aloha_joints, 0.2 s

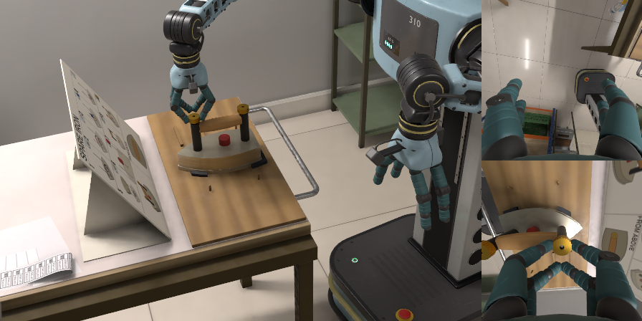R joints 97 36 -96 76 -85 89 -126, 562 -204 152, 0 0 -100, 97 -24 0, 20, tips 19 -18 131, 19 18 131, -19 5 127, -19 -7 127. L joints 148 77 -129 102 105 -105 113, 412 410 277, 0 0 -100, 0 -100 0, 112, tips 19 66 131, 19 -66 131, -19 -66 131, -19 66 131. Torso joints 581. Base. Camera 1034 1129 1057, -32 -73 -60, -90 44 -6
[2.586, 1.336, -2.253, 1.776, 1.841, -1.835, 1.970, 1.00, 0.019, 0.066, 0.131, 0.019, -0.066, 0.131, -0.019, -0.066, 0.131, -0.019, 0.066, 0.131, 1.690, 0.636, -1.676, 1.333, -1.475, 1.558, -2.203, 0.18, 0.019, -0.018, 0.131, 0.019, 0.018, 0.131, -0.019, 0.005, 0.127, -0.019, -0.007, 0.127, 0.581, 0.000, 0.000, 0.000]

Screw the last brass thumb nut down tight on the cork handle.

[2.588, 1.336, -2.252, 1.775, 1.842, -1.838, 1.970, 1.00, 0.019, 0.066, 0.131, 0.019, -0.066, 0.131, -0.019, -0.066, 0.131, -0.019, 0.066, 0.131, 1.712, 0.651, -1.701, 1.392, -1.455, 1.546, -1.464, 0.05, 0.019, -0.008, 0.127, 0.019, 0.000, 0.124, -0.019, 0.001, 0.125, -0.019, -0.002, 0.124, 0.580, 0.000, 0.000, 0.000]
